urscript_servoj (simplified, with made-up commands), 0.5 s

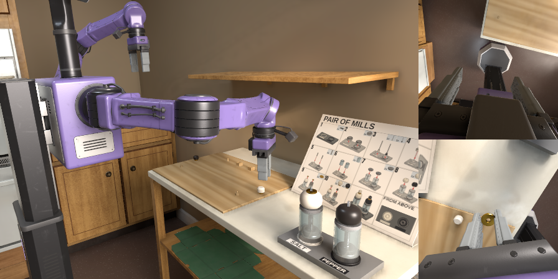R joints 88 77 86 102 -60 -102 -62, 477 -410 121, 0 0 -100, -88 -47 0, 25. L joints 153 43 71 107 94 129 -164, 351 150 456, 0 0 -100, 0 -100 0, 94. Torso joints 732. Base. Camera -198 -1058 475, 57 79 -24, 80 -60 -5
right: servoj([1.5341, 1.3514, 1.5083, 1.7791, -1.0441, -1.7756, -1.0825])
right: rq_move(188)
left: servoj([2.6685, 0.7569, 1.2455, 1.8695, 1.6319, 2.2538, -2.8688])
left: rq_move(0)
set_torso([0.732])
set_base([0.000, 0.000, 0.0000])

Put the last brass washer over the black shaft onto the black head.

right: servoj([1.6560, 1.4537, 1.5266, 1.5180, -0.9120, -1.9741, -1.3318])
right: rq_move(223)
set_base([0.000, 0.000, 0.0002])
